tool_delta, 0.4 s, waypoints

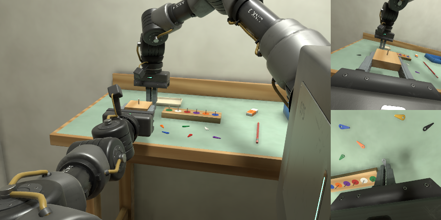R -37 332 1002, 0 100 2, -98 0 22, 5. L -62 263 768, 16 0 99, 99 0 -16, 59. Camera 1193, 1 32 95, 100 -3 0

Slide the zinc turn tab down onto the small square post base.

R562487390502500556502 L501500499500500500488
